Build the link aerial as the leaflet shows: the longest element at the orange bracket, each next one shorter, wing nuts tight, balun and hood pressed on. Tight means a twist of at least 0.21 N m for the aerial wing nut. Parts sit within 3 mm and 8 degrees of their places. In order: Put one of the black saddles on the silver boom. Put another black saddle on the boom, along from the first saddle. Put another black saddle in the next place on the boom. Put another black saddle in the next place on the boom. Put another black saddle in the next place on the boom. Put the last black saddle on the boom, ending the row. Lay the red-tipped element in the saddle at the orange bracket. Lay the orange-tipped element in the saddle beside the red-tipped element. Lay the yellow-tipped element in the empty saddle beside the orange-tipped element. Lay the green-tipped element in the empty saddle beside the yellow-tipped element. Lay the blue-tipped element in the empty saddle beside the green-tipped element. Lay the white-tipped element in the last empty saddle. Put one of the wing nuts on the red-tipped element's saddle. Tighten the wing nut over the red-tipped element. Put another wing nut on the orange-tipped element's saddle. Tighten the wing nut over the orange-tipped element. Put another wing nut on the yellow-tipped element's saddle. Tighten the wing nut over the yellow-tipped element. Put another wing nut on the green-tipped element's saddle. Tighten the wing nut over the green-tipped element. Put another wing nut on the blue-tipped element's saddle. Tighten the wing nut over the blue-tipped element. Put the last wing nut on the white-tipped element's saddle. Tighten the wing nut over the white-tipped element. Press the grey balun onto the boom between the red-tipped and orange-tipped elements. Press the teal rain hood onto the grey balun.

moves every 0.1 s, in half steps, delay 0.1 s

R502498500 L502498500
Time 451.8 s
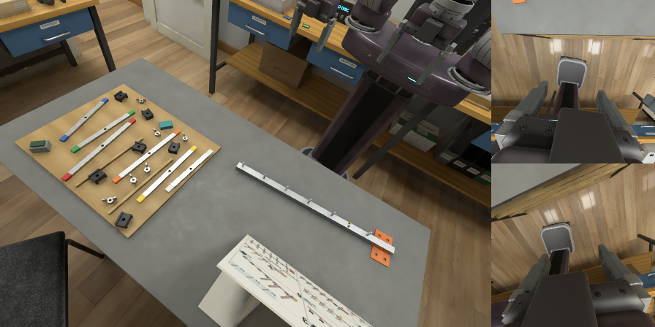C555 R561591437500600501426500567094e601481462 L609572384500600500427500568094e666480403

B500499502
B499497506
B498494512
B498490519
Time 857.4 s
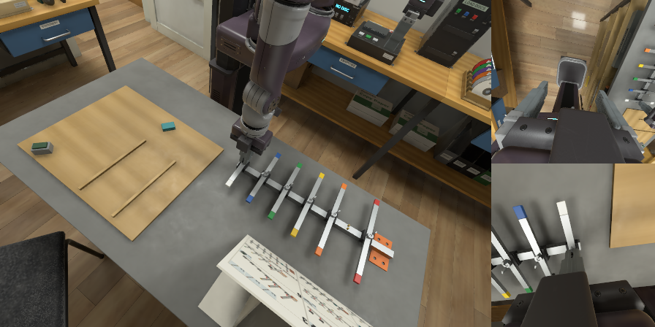C555 R521638352500600500420500559002e523511361 L619572422500600501445501416094e591481476

R500498500498610498500
R500498502498608498500
R500498502500608498500
R500498500500608496500
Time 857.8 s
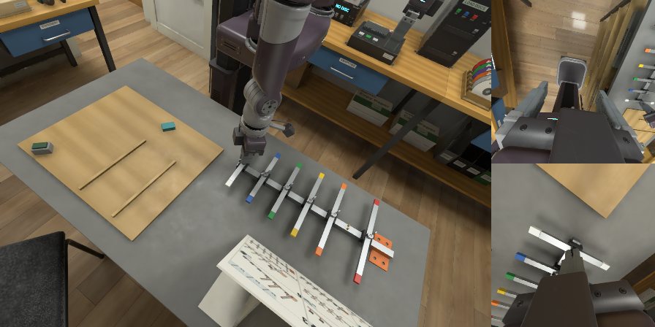C555 R521638351499600500490500599002e523511361 L619572422500600501445501416094e591481476

R500498500498608496500
R500498500498608498500
R500498502498610496500
R500498500498610496500
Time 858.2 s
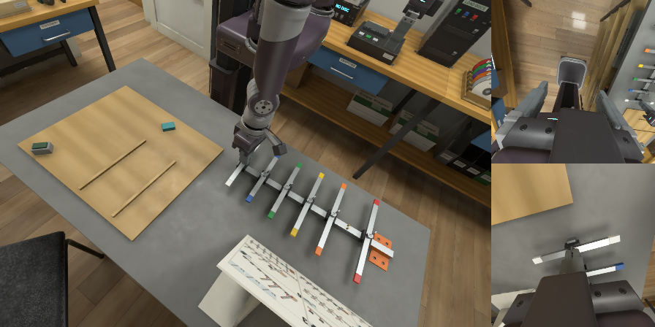C555 R521638351499600500567500575002e523511360 L619572422500600501445501416094e591481476

R500498500498600498536
R500498500498560498500
R500498500498520500500
hold
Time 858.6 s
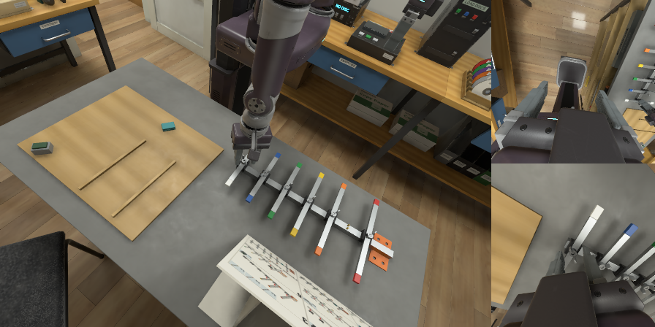C555 R521638351500600500599500515038e522511361 L619572422500600501445501416094e591481476

R500498502500492500500
R500498502500458500500
R500498502498422500500
R500498502500406500500
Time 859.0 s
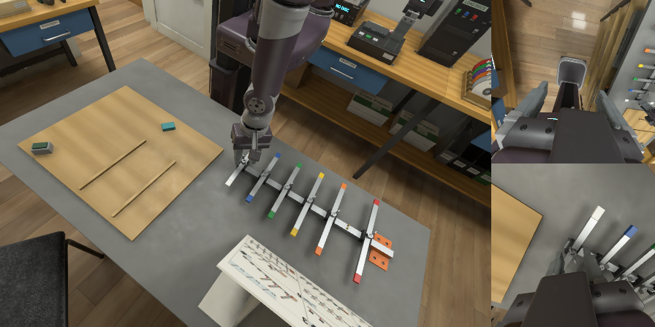C555 R521638351500600500598500520038e523511361 L619572422500600501445501416094e591481476

R500496504500404502500
R502498504500404502500
R502498504500404502500
R500498502500404500500
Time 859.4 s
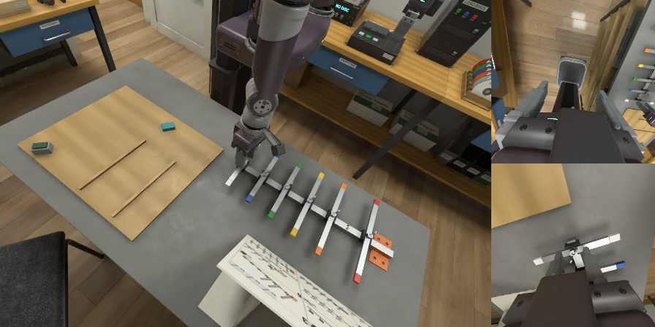C555 R521638351500600500554500584038e523511361 L619572422500600501445501416094e591481476

R500500502500404500500
R500500504500404502500
R500498504498406502500
R500498504500406500500
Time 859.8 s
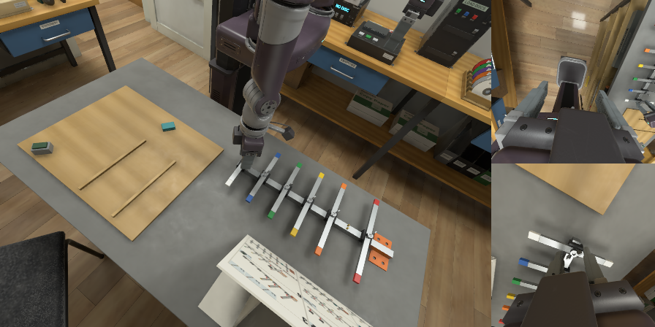C555 R521638351500600500482500598038e523511360 L619572422500600501445501416094e591481476

R500498504500406500500
R500500502500404502500
R500498502500412502500
R500498504500446500500
